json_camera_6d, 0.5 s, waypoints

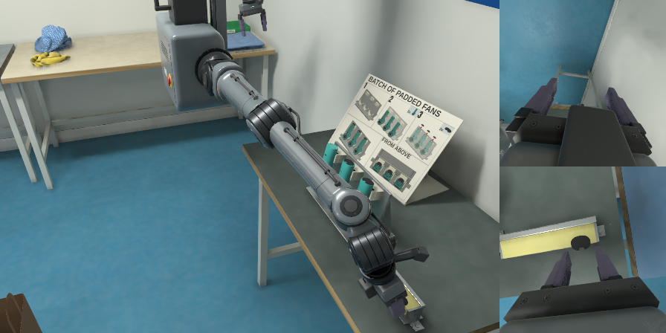R 311 297 877, 40 69 61, 31 52 -79, 46. L 20 -625 1827, 16 86 48, 92 -30 23, 94. Base. Camera 788, 0 -83 -55
{"right": {"position": [0.311, 0.297, 0.877], "rotation": [0.862, -0.506, 0.007, 0.313, 0.523, -0.793], "gripper": 0.046}, "left": {"position": [0.020, -0.625, 1.827], "rotation": [-0.345, -0.407, 0.846, 0.924, -0.305, 0.230], "gripper": 0.094}, "base": [0.000, 0.000, 0.000]}

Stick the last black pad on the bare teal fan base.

{"right": {"position": [0.319, 0.300, 0.881], "rotation": [0.862, -0.508, 0.005, 0.312, 0.522, -0.794], "gripper": 0.046}, "left": {"position": [0.020, -0.625, 1.827], "rotation": [-0.345, -0.407, 0.846, 0.924, -0.305, 0.230], "gripper": 0.094}, "base": [0.000, 0.000, 0.000]}
